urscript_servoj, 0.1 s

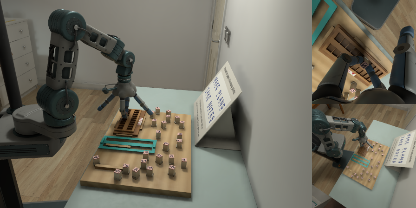R joints 36 -75 8 123 0 50 -37, 435 101 69, 0 0 -100, 23 97 0, 15, tips 0 -16 158, 120 0 142, 0 18 158, -119 0 143. Torso joints 541. Base. Camera 427 -978 635, 13 89 -43, 99 -12 3
servoj([0.6214, -1.3079, 0.1309, 2.1390, -0.0011, 0.8759, -0.6495])
rq_move(232)
set_thumb([0.000, -0.016, 0.158])
set_index([0.120, 0.000, 0.142])
set_middle([0.000, 0.018, 0.158])
set_ring([-0.119, 0.000, 0.143])
set_torso([0.541])
set_base([0.000, 0.000, 0.0000])

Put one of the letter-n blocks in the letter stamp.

servoj([0.6212, -1.3079, 0.1333, 2.1404, -0.0010, 0.8720, -0.6493])
rq_move(237)
set_thumb([0.000, -0.014, 0.157])
set_index([0.119, 0.000, 0.142])
set_middle([0.000, 0.016, 0.157])
set_ring([-0.120, 0.000, 0.142])
set_base([0.000, 0.000, -0.0001])
